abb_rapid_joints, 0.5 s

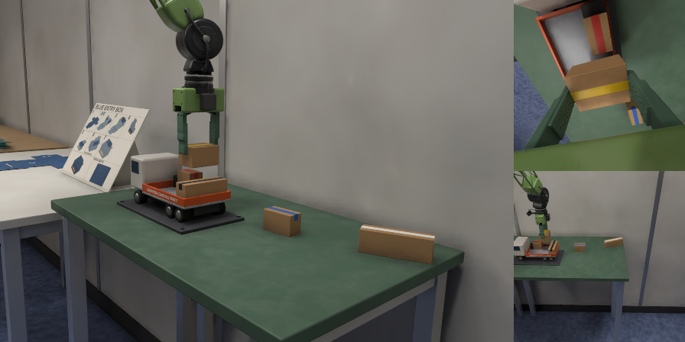R joints -7 30 115 0 35 71, 743 84 157, 0 0 -100, 90 44 0, 74. Torso joints 645. Base. Camera 563 -960 313, 29 94 -19, 96 -29 3
MoveAbsJ [-7.0,30.2,114.9,0.4,34.8,70.8], vmax, fine, tool0;
g_MoveTo 73.7;
Set_torso [645.3];
Set_base [0.0,0.0,0.0];

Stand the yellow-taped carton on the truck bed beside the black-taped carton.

MoveAbsJ [-6.8,30.8,116.5,0.3,32.5,71.9], vmax, fine, tool0;
g_MoveTo 64.0;
Set_base [0.0,-0.1,0.0];
